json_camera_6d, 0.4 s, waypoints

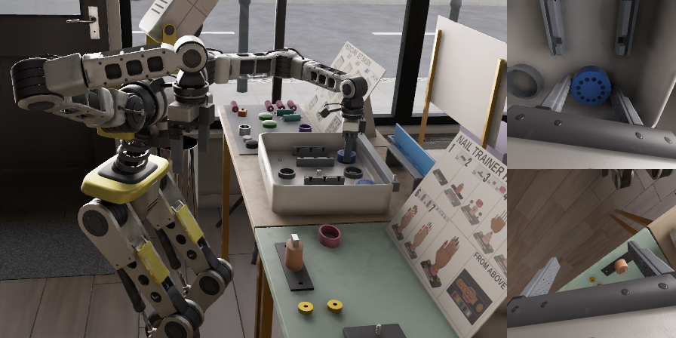R -126 -26 1190, -4 91 41, 34 -38 86, 110. L 285 -47 1793, -4 91 42, 14 -41 90, 64. Base. Camera 740, 4 -91 -42
{"right": {"position": [-0.126, -0.026, 1.190], "rotation": [-0.941, -0.172, 0.292, 0.336, -0.379, 0.862], "gripper": 0.110}, "left": {"position": [0.285, -0.047, 1.793], "rotation": [-0.989, -0.092, 0.114, 0.142, -0.407, 0.902], "gripper": 0.064}, "base": [0.000, 0.000, 0.000]}

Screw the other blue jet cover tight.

{"right": {"position": [-0.126, -0.027, 1.190], "rotation": [-0.941, -0.172, 0.292, 0.336, -0.380, 0.862], "gripper": 0.110}, "left": {"position": [0.285, -0.048, 1.793], "rotation": [-0.820, 0.211, -0.532, -0.571, -0.360, 0.738], "gripper": 0.064}, "base": [0.000, 0.000, 0.000]}
